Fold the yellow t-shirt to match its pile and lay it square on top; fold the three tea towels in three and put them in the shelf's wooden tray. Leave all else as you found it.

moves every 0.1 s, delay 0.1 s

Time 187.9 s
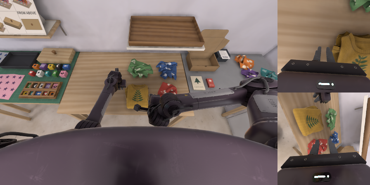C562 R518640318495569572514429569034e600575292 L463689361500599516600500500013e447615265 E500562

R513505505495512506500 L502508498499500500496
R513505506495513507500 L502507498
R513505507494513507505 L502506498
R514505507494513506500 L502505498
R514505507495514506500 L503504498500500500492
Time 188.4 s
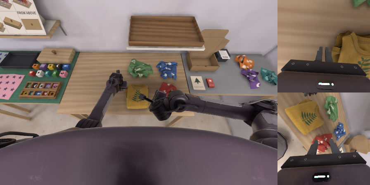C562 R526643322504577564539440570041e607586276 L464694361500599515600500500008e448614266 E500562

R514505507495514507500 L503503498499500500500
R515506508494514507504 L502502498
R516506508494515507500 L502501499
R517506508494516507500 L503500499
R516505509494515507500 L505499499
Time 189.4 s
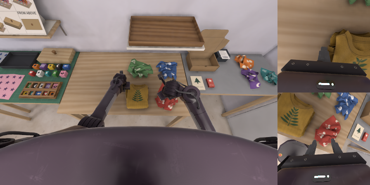C562 R544651332510592538585472545050e580616238 L470696361500599514600500500000e450613269 E500562

R515506507495514506500 L506499499
R514504507495513505500 L505499499
R513504507495513506500 L504499499
R513505506495512506504
R513505506495511505500 L495498499
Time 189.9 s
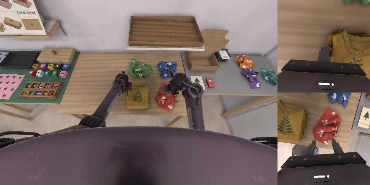C562 R552655336506596526596487523058e561619239 L473696361500599514600501500000e452612269 E500562

R512504505495511505500 L489495499
R510503505496510504500 L486491499
R509503504496509504500 L486488500
R509503504496509504500e491498517 L487481501
R508502503497508503503e494498515 L488475500
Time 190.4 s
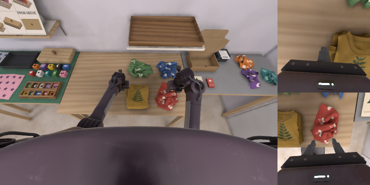C562 R558657340501599516600498505058e551619245 L467691361500599514600500500000e450614267 E500562

R505501501 L492482499
R502499500500501500500 L497493499
R500499499
hold
hold
hold
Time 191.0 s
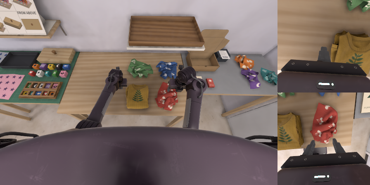C562 R560658341500599514600500500061e550618249 L465685361500599514600500500000e448614265 E500562

R500499505501498500500 L501490497501500500510
R500498511502496499495 L503480495503500500513
R500497516502495499500 L505474494504500500500
R499497519502494499492 L506470493505500500522
R499497521503493499500 L506467493505500500500
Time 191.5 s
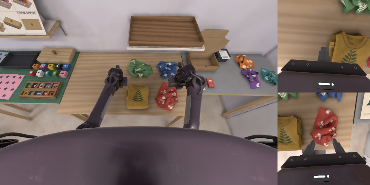C562 R560657347500599516600499506056e552618252 L467676359500598519600500500004e447616261 E500562

R500497522503493499500 L506466493505500500519
R499496523503493499497 L506465492505500499500
R499496523503493498495 L506465492505500499508
R499497521503493498500 L506466492505500500500
R500497519503494499500 L506469493505500500505
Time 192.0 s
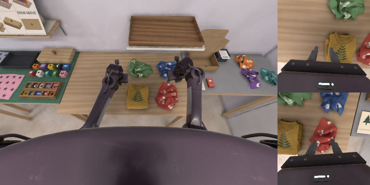C562 R559656359501598521598495519048e558616262 L470657356500596528600500500039e444618254 E500562

R500497517503495499500 L505473494504500500500
R499498514502496499500 L504479495503500500500
R499498507 L502488497502500500500
L500496498
hold
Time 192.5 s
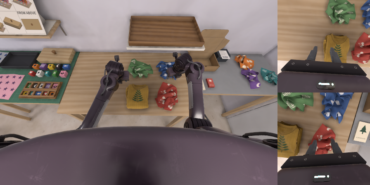C562 R559655367501597524596493526048e562613268 L472647353500594534600500500044e440618253 E500562

R500499499500499500500
R500499499
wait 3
R499499498
hold
hold
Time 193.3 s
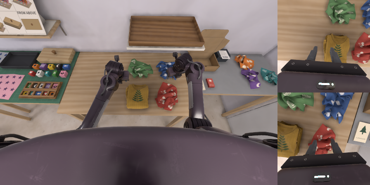C562 R559655367500597524596493527048e562613268 L472647353500594534600500500044e440618253 E500562

R499499499
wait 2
R500501499 L499501499
R500506498e503505503 L499506499e501506502
R500513498e502513503 L500513499e501514502
R500519499e502518502 L500520499e501519502
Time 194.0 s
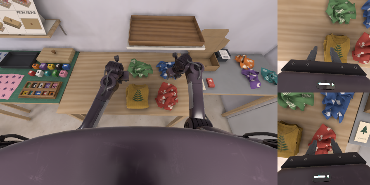C562 R559656367500597524596493527048e562612268 L472647354500594534600500500044e440617253 E500562

R499523500e504519501 L499524499e501520501
R499523499e504519501 L500524499e501520501
R500520498e503519502 L500520499e501520501
R500518498e501519502 L499518499e501520502
R500518499e501519502 L499518498e501520502
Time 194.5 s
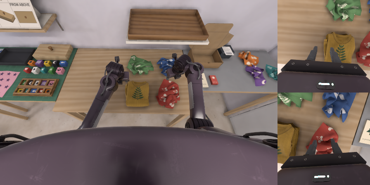C562 R559657367500597524596493527048e563612268 L472648354500594534600500500044e440617253 E500562

R500518499e501519502 L500518499e501520502
R500519499e501519502 L500519499e501520502
R499518499e501519502 L499519499e501520502
R499519499e501519502 L499520499e501520502
R500518499e501519502 L500519499e501520503
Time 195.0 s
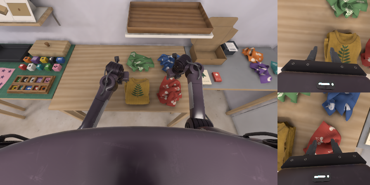C562 R559657367500597524596493527048e563612268 L472648354500594534600500500044e440617252 E500562

R500514499e499519503 L500514499e501520504
R500507499e497514504 L500507499e501514504
hold
hold
hold
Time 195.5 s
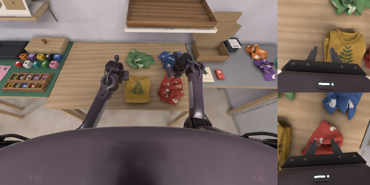C562 R559655367500597524596493527048e562613268 L472646354500594534600500500044e440618253 E500562

hold
R499500499
R499500502
R499500508498499500500
R500500512497498500497
R499501515496497500500
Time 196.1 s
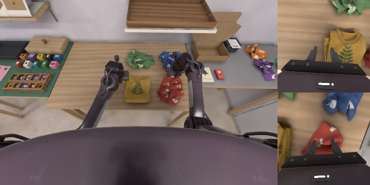C562 R559656369500597523596493527048e562612271 L472647354500594534600500500044e440618253 E500562

R499502516495497500500
R499503516495497499500
R499505514496497499500
R500507512496497500500
R500510510497498500500
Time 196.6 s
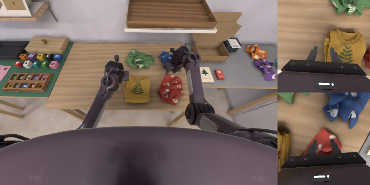C562 R559658377500599514594495533045e564604283 L472647353500594534600500500044e440618253 E500562

R499512509497499500500
R499513506497499500500
R499511504498498500500
R500508502
hold
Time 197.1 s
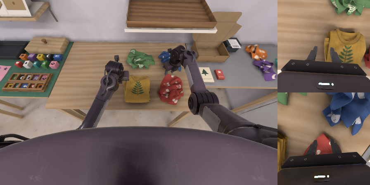C562 R559665382499600507593498537045e565597292 L472647353500594534600500500044e440618253 E500562

hold
hold
hold
R499502498
R499505498
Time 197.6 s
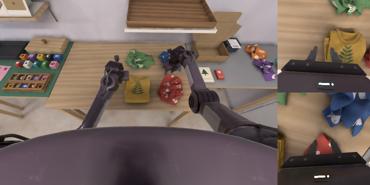C562 R559666383499600507593498537045e566596292 L472647353500594534600500500044e440618253 E500562

R500506498
R500506498
R500508498
R500508498
R500508498
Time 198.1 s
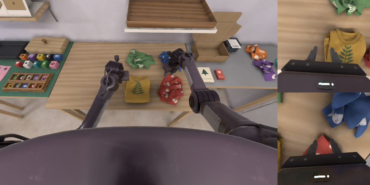C562 R559670382499600507593498537045e566596293 L472647353500594534600500500044e440618253 E500562

R500507498
R500506498
R499504498500500500497
R499504497500500499509
hold
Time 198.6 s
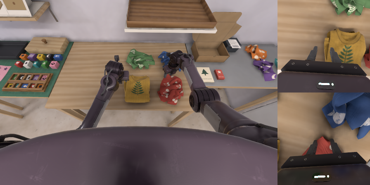C562 R559673383499600507593498537045e566595294 L472647354500594534600500500044e440618253 E500562

hold
hold
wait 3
R500504497500501500497
hold
hold
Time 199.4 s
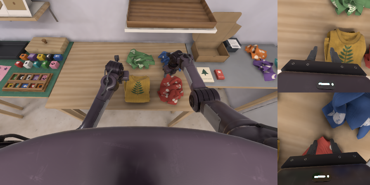C562 R559673383500600507593498537044e566595294 L472647354500594534600500500044e440618254 E500562

hold
R500503497
R500503497500500499497
R500503497500500499490
hold
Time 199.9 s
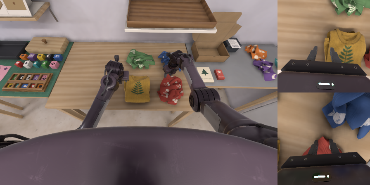C562 R559673383500600507593498537038e566595294 L472647354500594534600500500044e440618253 E500562

R500503497500500500506
hold
hold
hold
R500503497500500500496
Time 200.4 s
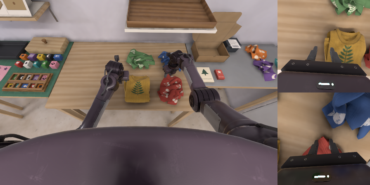C562 R559673383499600507593498537037e566595294 L472647354500594534600500500044e440618253 E500562

hold
hold
hold
hold
hold
R500503497500500499496
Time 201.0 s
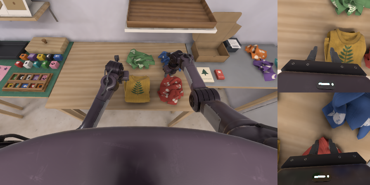C562 R559673383499600507593498537033e566595294 L472647354500594534600500500044e440618253 E500562

hold
hold
hold
R500503497500500500496
hold
hold
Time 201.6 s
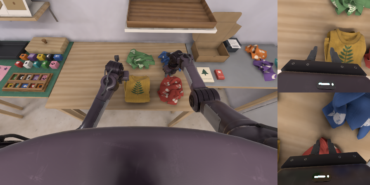C562 R559673383499600507593498537026e566595294 L472647354500594534600500500044e440618253 E500562

hold
R500503497500501499497
R500503497500501499497
R500503497500500500497
hold
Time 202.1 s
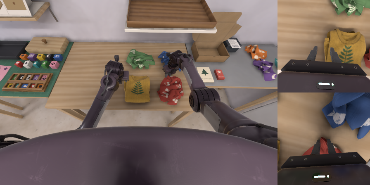C562 R559673383500600508593497536023e566595294 L472647354500594534600500500044e440618253 E500562

R501503497500500500497
hold
hold
hold
R500503496499500499497
hold
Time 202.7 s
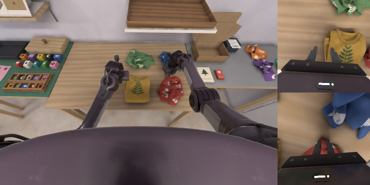C562 R559673383499600508593498537018e566595294 L472647354500594534600500500044e440618253 E500562

R500503497500500500500
hold
R500503496500500500496
hold
R501503497
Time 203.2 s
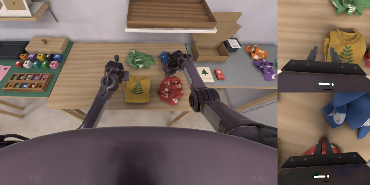C562 R559673383500600508593498537011e566595294 L472647354500594534600500500044e440618253 E500562

hold
R501503497500500500497
hold
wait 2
R500503497499501500497
hold
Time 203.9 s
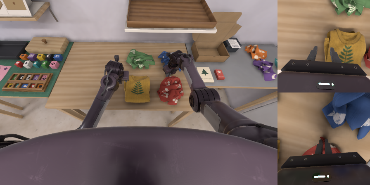C562 R559673383499600508593498537007e566595294 L472647354500594534600500500044e440618253 E500562

R499503496500500500504
hold
hold
hold
R500503496499500500495
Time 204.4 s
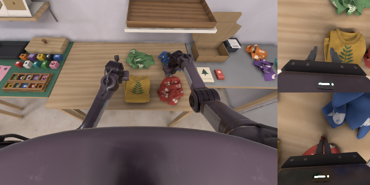C562 R559673383499600508593498537005e566595294 L472647354500594534600500500044e440618253 E500562

hold
hold
hold
hold
hold
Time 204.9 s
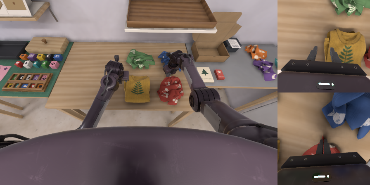C562 R559673383499600507593498537003e566595294 L472647354500594534600500500044e440618253 E500562

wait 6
R500500496500500500500
R501496496501501500500
R503491496501502500500
R504487496502502500500
R505486496502502500500
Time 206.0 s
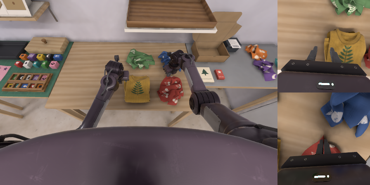C562 R560671382500600509594497535003e566597291 L472647353500594534600500500044e440618253 E500562

R506484496502502500500
R507483496502502500500
R509483496503503501500
R510482495503504501500
R512481494503504500500
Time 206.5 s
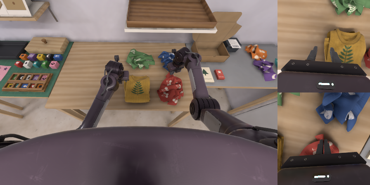C562 R564662380499599514595497530003e567601286 L472647353500594534600500500044e440618253 E500562

R513481494503503500500
R515481494503503501500
R516481494503504501500
R516482494503504500500
R517482494503503500500
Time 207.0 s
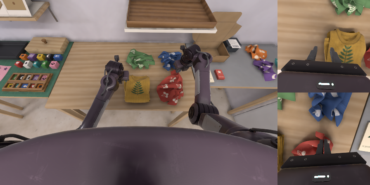C562 R573652378499598520597496523003e567605282 L472647353500594534600500500044e439618253 E500562

R517483494503503501500
R517484494503503500500
R516485494503503500500
R514487494502503500500
R511489495501502500500
